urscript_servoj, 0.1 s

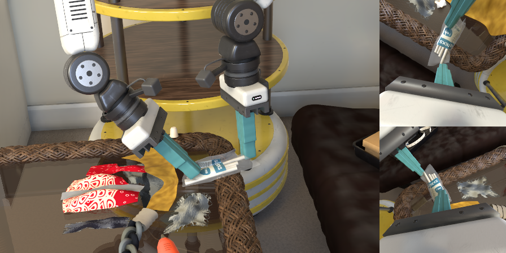R joints 9 97 0 61 62 38 34, 656 -4 26, 11 66 -74, 99 -17 0, 0. L joints 20 91 30 82 83 -40 0, 612 105 32, 9 7 -99, -94 -32 -10, 0. Camera 1622 -21 681, -86 2 -50, 4 100 -4
servoj([0.1554, 1.6932, -0.0021, 1.0626, 1.0890, 0.6674, 0.5980]) # right
rq_move(255) # right
servoj([0.3519, 1.5899, 0.5175, 1.4375, 1.4454, -0.6924, 0.0010]) # left
rq_move(255) # left

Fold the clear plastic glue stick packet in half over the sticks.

servoj([0.1541, 1.6969, -0.0030, 1.0591, 1.0884, 0.6660, 0.5995]) # right
rq_move(245) # left
